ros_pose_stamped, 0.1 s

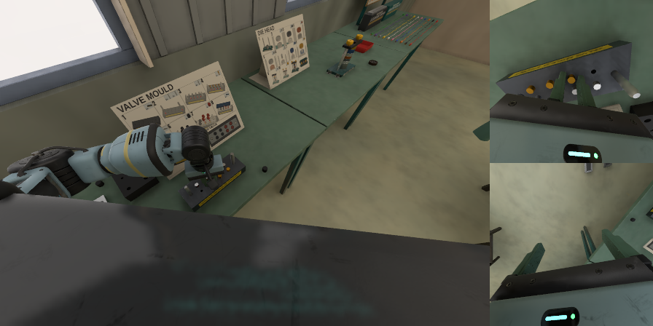R 344 -392 402, 0 0 -100, 0 100 0, 110. L 390 162 51, 0 0 -100, -34 94 0, 21. Base. Head 6 55. Camera 128 8 574, 56 6 -82, 11 -99 0
right_pose: {position: {x: 0.3440, y: -0.3918, z: 0.4017}, orientation: {x: 0.000, y: 1.000, z: 0.000, w: 0.002}}
right_gripper: {position: 0.1100}
left_pose: {position: {x: 0.3898, y: 0.1622, z: 0.0506}, orientation: {x: -0.174, y: 0.985, z: -0.001, w: 0.002}}
left_gripper: {position: 0.0215}
base: {forward: 0.0000, left: 0.0000, turn_left: 0.000}
head: {pan: 0.111, tilt: 0.968}

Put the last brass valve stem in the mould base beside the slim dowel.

right_pose: {position: {x: 0.3442, y: -0.3918, z: 0.4020}, orientation: {x: 0.000, y: 1.000, z: 0.000, w: 0.002}}
left_pose: {position: {x: 0.3898, y: 0.1622, z: 0.0616}, orientation: {x: -0.175, y: 0.985, z: -0.001, w: 0.002}}
